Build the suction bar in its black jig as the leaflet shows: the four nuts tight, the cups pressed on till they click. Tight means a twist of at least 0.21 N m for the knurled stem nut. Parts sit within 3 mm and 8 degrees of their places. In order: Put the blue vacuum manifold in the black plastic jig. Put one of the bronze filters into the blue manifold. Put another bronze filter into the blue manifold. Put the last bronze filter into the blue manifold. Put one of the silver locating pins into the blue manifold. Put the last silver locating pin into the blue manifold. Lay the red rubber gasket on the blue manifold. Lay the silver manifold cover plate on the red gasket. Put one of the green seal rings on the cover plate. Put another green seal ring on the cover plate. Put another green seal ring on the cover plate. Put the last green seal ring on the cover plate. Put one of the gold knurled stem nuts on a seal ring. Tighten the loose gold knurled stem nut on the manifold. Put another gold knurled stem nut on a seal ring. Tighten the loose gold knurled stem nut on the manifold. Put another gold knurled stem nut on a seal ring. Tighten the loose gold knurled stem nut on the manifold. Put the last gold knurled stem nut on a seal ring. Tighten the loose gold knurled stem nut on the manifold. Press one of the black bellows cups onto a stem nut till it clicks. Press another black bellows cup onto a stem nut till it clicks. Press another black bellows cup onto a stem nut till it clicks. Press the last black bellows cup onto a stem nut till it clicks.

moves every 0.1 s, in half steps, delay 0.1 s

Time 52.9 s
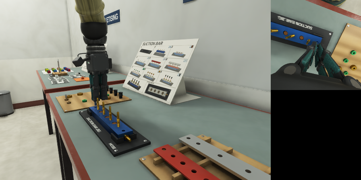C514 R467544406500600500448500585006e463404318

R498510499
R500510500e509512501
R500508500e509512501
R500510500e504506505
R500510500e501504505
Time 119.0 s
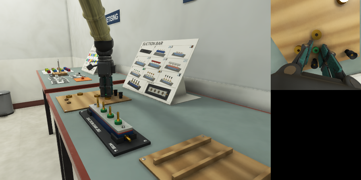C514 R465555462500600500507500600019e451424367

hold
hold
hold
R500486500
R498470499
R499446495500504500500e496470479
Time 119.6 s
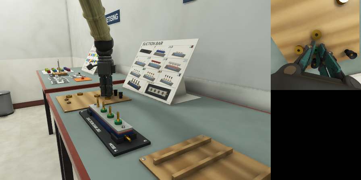C514 R465554462500600500507500600015e451423367

R500430488500512500500e494458471
R503430472500522500500e489446463
R501438452499530502500e486438457
R502452434499534502500e488438449
R505466421499536502500e489442445
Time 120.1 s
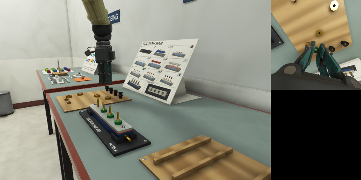C514 R465536453500600501525499597015e448407355

R503482416497534501500e489448447
R503490413497534501500e487452451
R503496413499536502500e485456454
R504498414500536500500e485460454
R504498414498534499500e484462456
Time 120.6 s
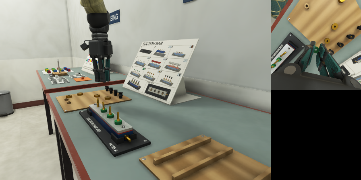C514 R466532432499600501554500584015e445396344

R504500414497534501500
R503500413499534502500
R503502416499534502500
R503504425498530499500
R502506438498524499500e488482477
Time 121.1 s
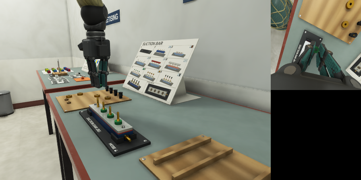C514 R467532408499600501578500562015e440386332

R500510456500514500500
R502514469500506500500
R502514485
R499510497
R499506502
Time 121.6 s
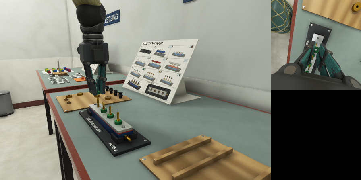C514 R467535397499600501585500552015e439383328

R500504500
R500504500
hold
hold
hold
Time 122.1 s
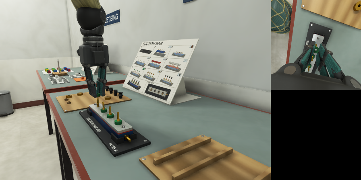C514 R467537397500600501585500552015e439384329

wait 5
R499504502
R499508502
R499514502
R500520500
R500526500497500501500
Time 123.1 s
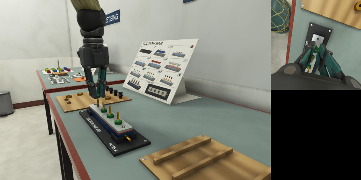C514 R467538397500600501585500552015e440385331

R500528500
R499526502
R500520500
R500514500e510508503
R500508500
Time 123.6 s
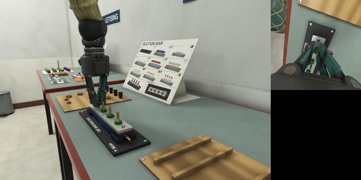C514 R467546397499600499585501552015e442389336

R500504500
hold
hold
R500500500500500500525
hold
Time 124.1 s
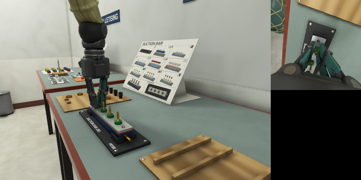C514 R467547397499600500585501552015e442389336

hold
hold
hold
hold
R498492499
R498480499
